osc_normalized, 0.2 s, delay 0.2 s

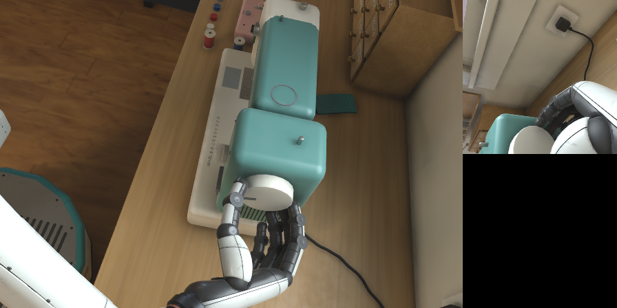R 731 31 227, -3 100 7, 88 6 -46, 79, tips 21 15 177, 30 116 178, 5 115 178, -17 109 173, -39 111 155. Camera 645 -261 797, 2 54 -84, 97 19 15

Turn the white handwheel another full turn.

[-0.005, 0.000, 0.004, -0.031, -0.476, -0.004, 0.07, 0.000, 0.000, 0.000, 0.000, 0.000, 0.000, 0.000, 0.000, 0.000, 0.000, 0.000, 0.000, 0.000, 0.000, 0.000]
